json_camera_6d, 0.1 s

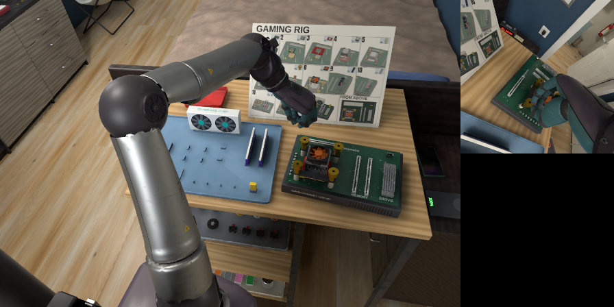R 175 -84 888, 5 66 75, 97 15 -20, 2, tips 16 41 121, 23 58 123, 6 57 122, -10 40 65, -22 39 59. Base. Camera 774, -8 -68 -73
{"arm": {"position": [0.175, -0.084, 0.888], "rotation": [0.247, -0.736, 0.631, 0.968, 0.150, -0.203], "gripper": 0.002, "thumb": [0.016, 0.041, 0.121], "index": [0.023, 0.058, 0.123], "middle": [0.006, 0.057, 0.122], "ring": [-0.010, 0.040, 0.065], "little": [-0.022, 0.039, 0.059]}, "base": [0.000, 0.000, 0.000]}

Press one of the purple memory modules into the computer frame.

{"arm": {"position": [0.123, -0.084, 0.933], "rotation": [0.231, -0.731, 0.642, 0.973, 0.158, -0.170], "gripper": 0.000, "thumb": [0.017, 0.047, 0.120], "index": [0.023, 0.056, 0.123], "middle": [0.006, 0.055, 0.122], "ring": [-0.010, 0.040, 0.064], "little": [-0.021, 0.039, 0.058]}, "base": [0.000, 0.000, 0.000]}
